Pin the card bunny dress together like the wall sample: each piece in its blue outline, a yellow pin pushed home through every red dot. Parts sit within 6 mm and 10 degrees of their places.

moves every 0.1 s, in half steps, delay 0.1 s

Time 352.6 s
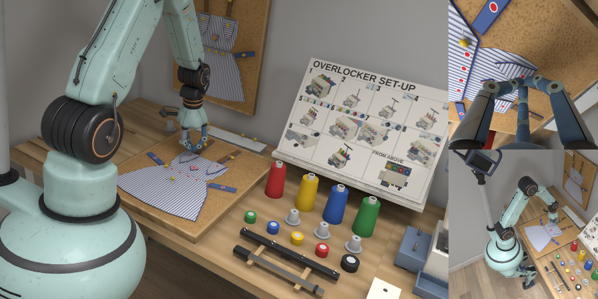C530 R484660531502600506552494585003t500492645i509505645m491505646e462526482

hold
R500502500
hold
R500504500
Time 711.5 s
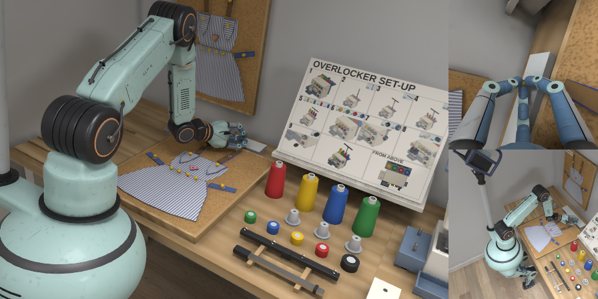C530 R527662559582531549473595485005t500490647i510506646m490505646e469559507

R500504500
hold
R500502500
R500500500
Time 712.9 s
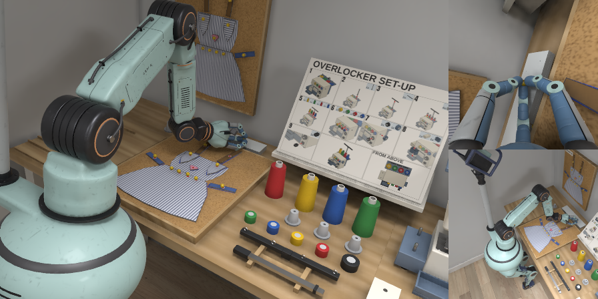C530 R527663559580535548470594483005t500490647i510506646m490505646e469558506

R500500500495500506500
R500500500497500508500
R500502500497500508500
R500502500495500506500
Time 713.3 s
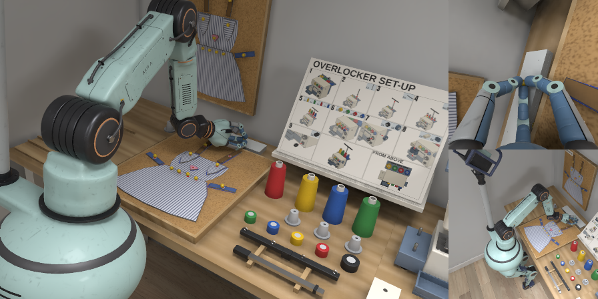C530 R527664559579540547465591480005t500490647i510506646m490505646e469555505

R500502500
hold
R500502500
hold
hold
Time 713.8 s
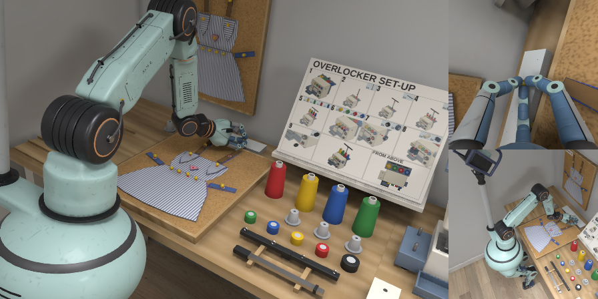C530 R527664559578542546464591478005t500490647i510506646m490505646e469555505

R500500500t500505498i494496497m506497497
R500498500t500501499i499499499m502499499
Rt500498500i501501500m499501500
R498498499t500496500i503502500m497502500
R494492495t500492500i505503500m494503500
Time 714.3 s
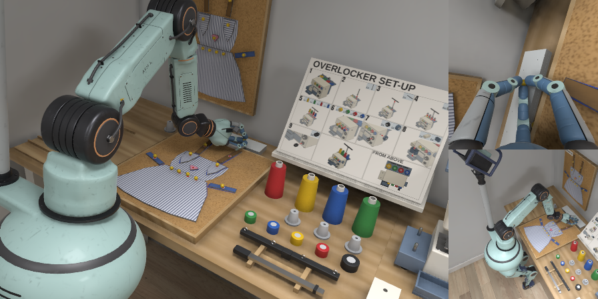C530 R527664559578542546464591478008t500489647i511506647m489506647e469555504

R486484492t500492500i506504500m493504500
R480468490t500495500i504502500m496502500
R480456490502502501500t500501500i501500500m500501500
R485448491505504506500t500502500i499499500m502499500
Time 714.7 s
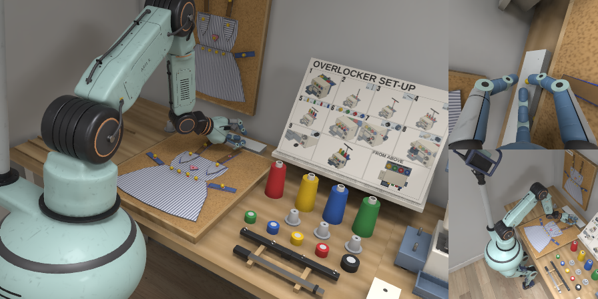C530 R524659558578542546464591479022t500481647i516509646m484509647e466548502

R490448493507506513500
R497468498513512520500
R501490498516516525500
R503500502518516526500
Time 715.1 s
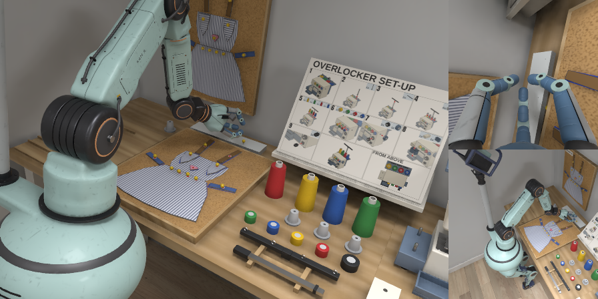C530 R522650556576548545452587488018t500483647i515509646m485509647e464540496

R503502502518516526500
R503502502518518526500
R503502502516520525500
R503502502515520527500
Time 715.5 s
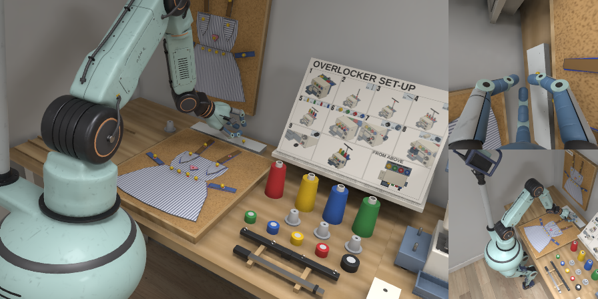C530 R523651557571556542436576507018t500483647i515509646m486509647e464537494

R504502501515518527500
R506502502516520525500
R504502501514522524500
R503502502513522525500
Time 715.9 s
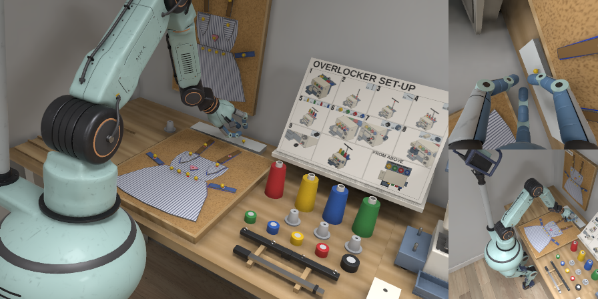C530 R524652557565565539425561526018t500483647i515509646m486509647e465536492

R503502502513522525500
R504502501512522524500
R506502502513524523500
R503502502513524523500
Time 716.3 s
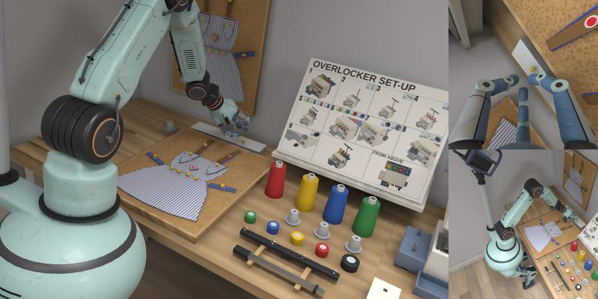C530 R524652557559573535421543544018t500483647i515508646m486509647e466535491

R503502502510524523500
R503502502510526523500
R503504502510526523500
R504504501509526522500
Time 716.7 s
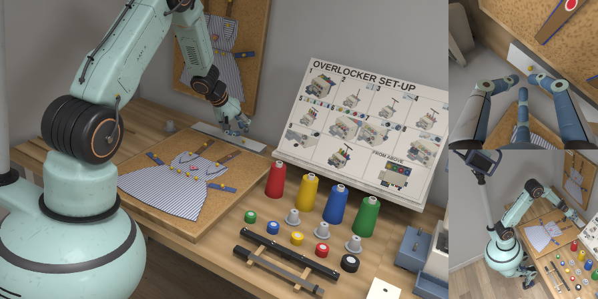C530 R525653558552580531426525562018t500483647i515508646m486509647e468535490

R504502501509528522500
R503502502509528522500
R503504502509528522500
R504504501507530520500
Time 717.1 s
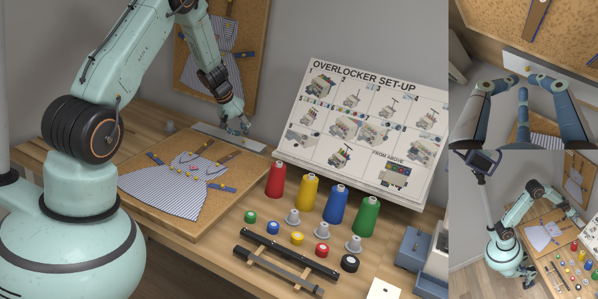C530 R526654558544586526437509577018t500483647i515508646m486509647e470536490

R504504501505530519500
R503504502505528519500
R503502502504530521500
R503502502504530521500
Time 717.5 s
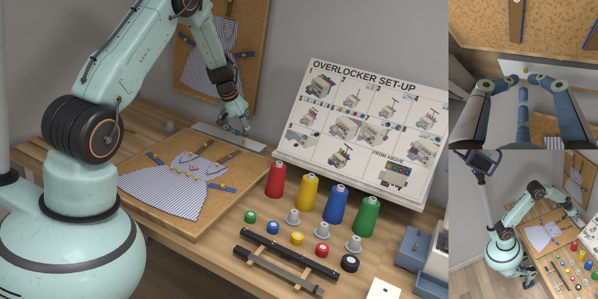C530 R526655558536591521455497589018t500483647i515508646m486509647e472538491

R503502502505530519500
R503504502504532518500
R503504502502532517500
R503502502502530517500
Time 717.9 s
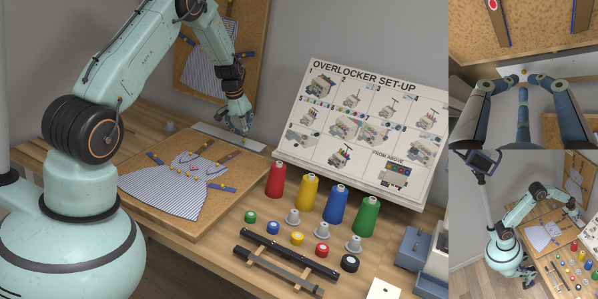C530 R527655559527595516479490597018t500483647i515508646m486509647e474541492

R503502502499532517500
R505502504499532517500
R505504504501532516500
R504504501499532514500
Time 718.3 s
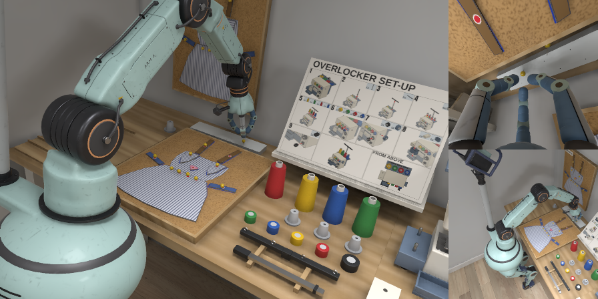C530 R527656559518598511504488599018t500483647i515508646m486509647e477545493

R504502501496532515500
R505504504496532515500
R505504504496532515500
R504504501496532512500
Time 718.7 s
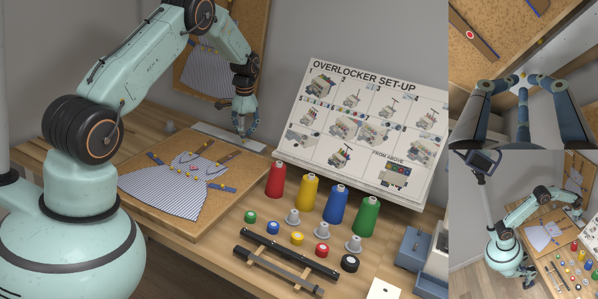C530 R528657560509599505530492595018t500483647i515508646m486509647e480550495

R504502501496532512500
R503502502494526511500
R503502502497520508500
R502502501499510504500
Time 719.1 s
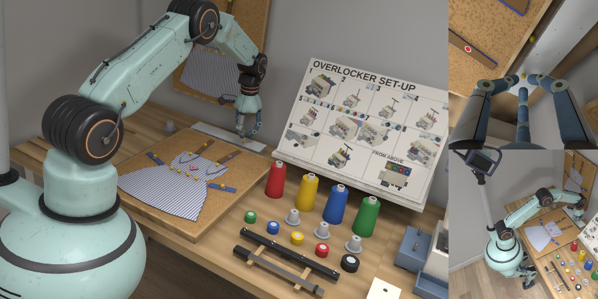C530 R529657560501600500550499587018t500483647i515508646m486509647e483555497

hold
R500500500500500500500
hold
hold
R500512500
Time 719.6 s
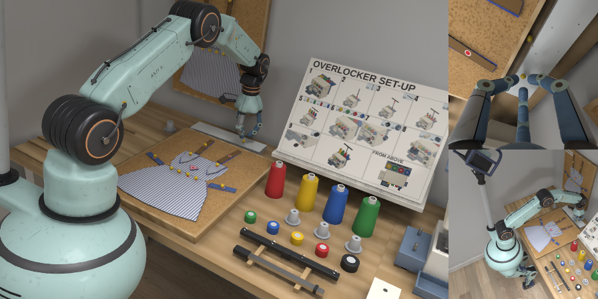C530 R529657560500600500552500585018t500483647i515508646m486509647e483555497

R502524501
R502528501
R502524501498498499500
R500514500
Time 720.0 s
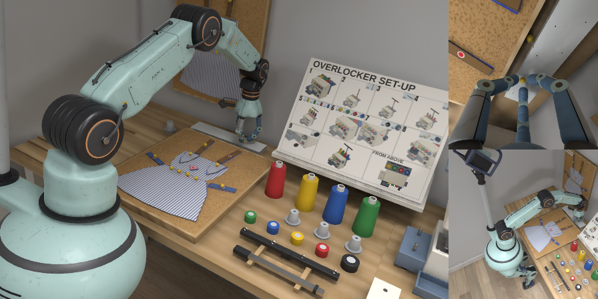C530 R529663560500600500552500586018t500483647i515508646m486509647e484559498

R500506500500500500500
hold
R500500500
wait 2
Rt500505500i496498500m504497500
hold
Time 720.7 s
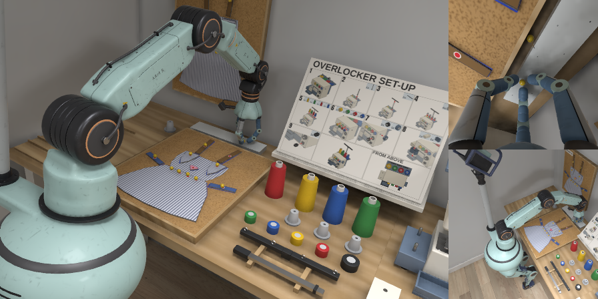C530 R529663560500600500552500586018t500483647i515508646m486508647e484559498

Rt500505500i496498500m504497500
Rt500505500i496498500m505497500
Rt500505500i496498500m505498500
Rt500501499i499499499m502499499
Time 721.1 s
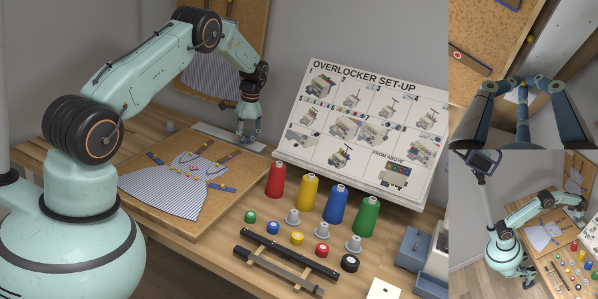C530 R529663560500600500552500586008t500489647i511507647m490506647e484559498

Rt500504497i494496496m506497496
Rt500506496i492495494m508495494
Rt500506497i492496496
Rm507496496
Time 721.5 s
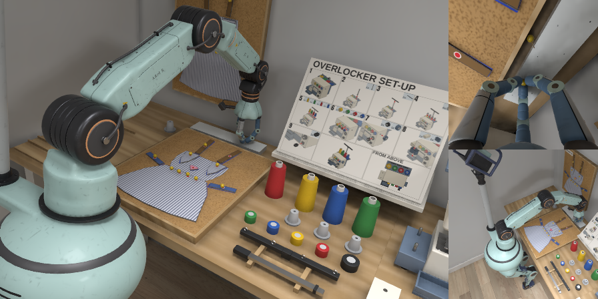C530 R529663560500600500552500586005t500490646i510506646m491505646e484559498

Ri493496497
hold
Ri493496496
hold
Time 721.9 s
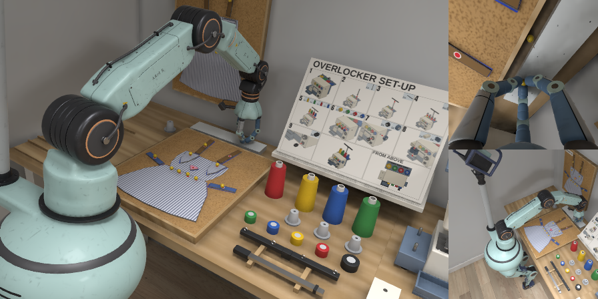C530 R529663560500600500552500586005t500490646i510506646m491505646e484559498

hold
R500496500
R500494500
R500488500
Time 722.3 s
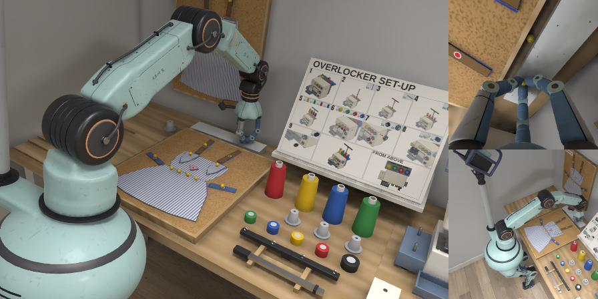C530 R529663560500600500552500586005t500490646i510506646m491505646e484559498

R500482500
R500476500
R500474500
R500480500
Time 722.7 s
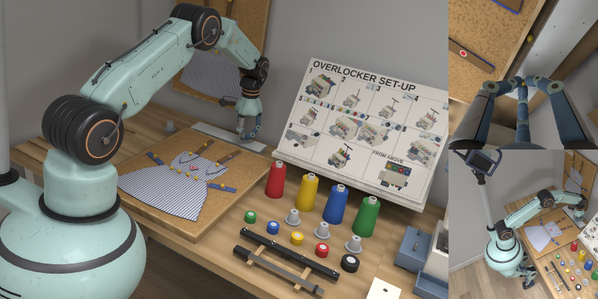C530 R529659560500600500552500586005t500490646i510506646m491505646e483556497

R500490500
hold
hold
hold
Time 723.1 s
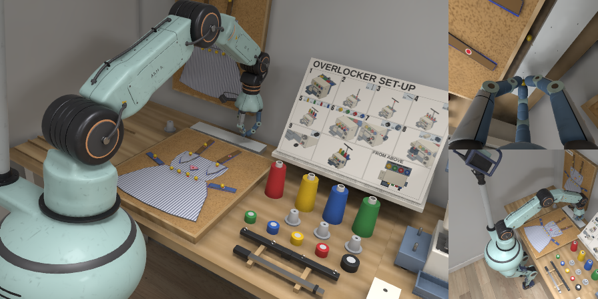C530 R529657560500600500552500586005t500490646i510506646m491505646e483556497

R491486485
R482476468
R470480444502500497500i494495496m507498496
R461494427504500495500
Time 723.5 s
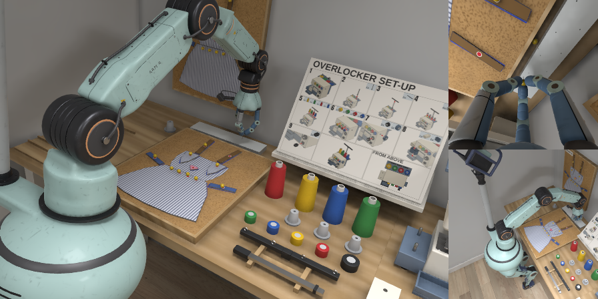C530 R525653553501600501552499586005t500490646i510506646m491505646e480546492

R455500417504500495500
R455502420504500495500
R465500438t500504498i494496497m505497498
R476500456501500498500i495497497m504498498
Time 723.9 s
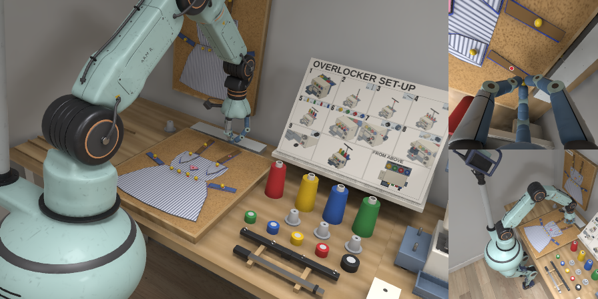C530 R517653537505600504551494586006t500490646i511505646m491505646e474533483

R489502479
hold
R500500500
hold
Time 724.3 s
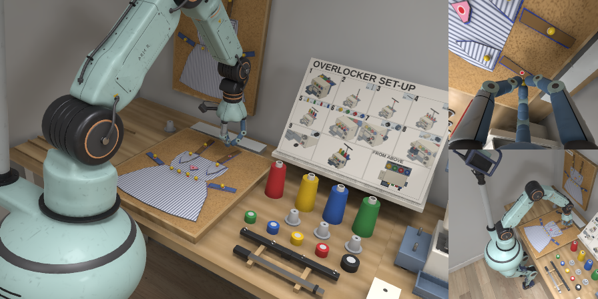C530 R515654534505600504551494586006t500490646i510506646m491505646e473531482

hold
R504510498
R508520496499502502500
R507522498
R503516500
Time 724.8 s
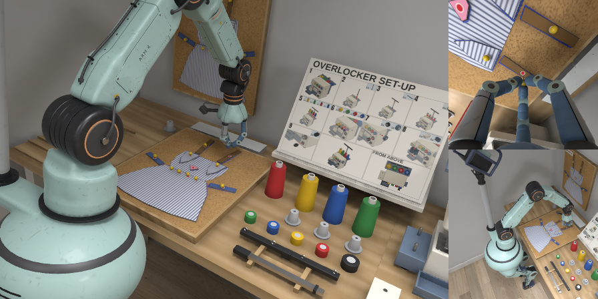C530 R516656534504600504552495585006t500490646i510506646m491505646e475533483

R500508500
R500504500
hold
R499502502
